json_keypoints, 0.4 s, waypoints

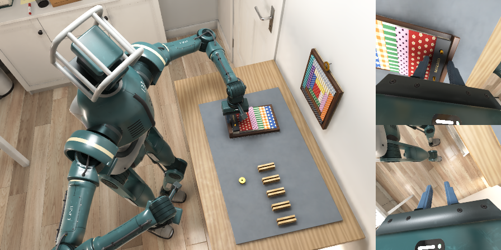R 302 -286 220, -23 18 -96, 97 10 -22, 30. L 406 260 73, -2 0 -100, -90 -43 1, 45. Base. Camera 597 -540 1237, -27 50 -82, 94 33 -11
{"right": {"points": [330.0, -307.8, 334.9, 277.8, -288.7, 225.7, 326.2, -283.5, 214.8]}, "left": {"points": [407.7, 259.8, 192.9, 376.1, 245.9, 73.4, 435.3, 273.9, 72.4]}, "base": [0.0, 0.0, 0.000]}

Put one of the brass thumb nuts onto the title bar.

{"right": {"points": [329.9, -307.9, 335.2, 277.6, -288.8, 226.0, 326.1, -283.6, 215.1]}, "left": {"points": [396.3, 284.0, 218.6, 373.8, 259.3, 98.7, 417.0, 308.6, 98.4]}, "base": [0.0, 0.1, 0.000]}
